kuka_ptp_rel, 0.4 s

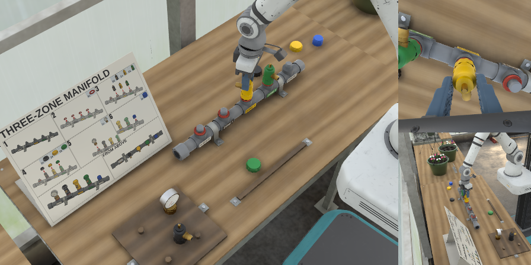R joints -9 35 113 0 32 170, 540 79 136, -1 0 -100, -34 94 0, 31. Torso joints 590. Base. Camera -48 947 1228, 41 -46 -79, -75 -67 0

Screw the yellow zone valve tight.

GRIP(45.5)
